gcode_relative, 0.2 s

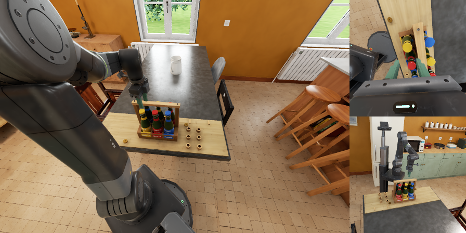R 322 -307 330, 0 0 -100, 46 -89 0, 46. Base. Head -49 48. Camera -118 -61 745, 44 -50 -74, -75 -66 0

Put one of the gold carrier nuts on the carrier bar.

G91 G1 X14.9 Y40.8 Z-13.9 A-0.2 B0.1 C-7.6 S46.0
